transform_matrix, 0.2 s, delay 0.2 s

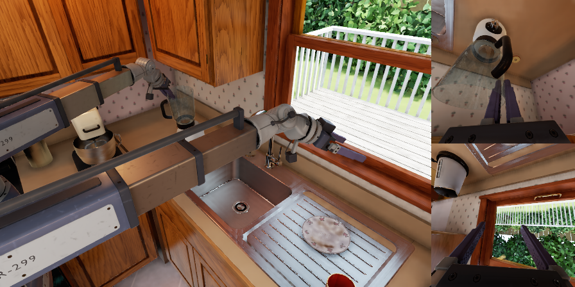R 881 -262 1141, 77 -39 -50, 45 89 0, 80. L 759 524 1072, 52 33 -79, -59 81 -6, 8. Camera 240 -551 1582, 48 68 -55, 80 -60 -5
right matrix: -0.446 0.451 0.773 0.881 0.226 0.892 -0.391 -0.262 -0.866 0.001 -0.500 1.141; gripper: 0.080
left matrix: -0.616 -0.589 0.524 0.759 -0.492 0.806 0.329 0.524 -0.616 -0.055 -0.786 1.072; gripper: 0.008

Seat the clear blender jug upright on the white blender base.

right matrix: -0.444 0.452 0.774 0.881 0.226 0.892 -0.391 -0.262 -0.867 0.002 -0.498 1.140
left matrix: -0.660 -0.588 0.467 0.797 -0.524 0.806 0.274 0.550 -0.538 -0.064 -0.841 1.059; gripper: 0.000
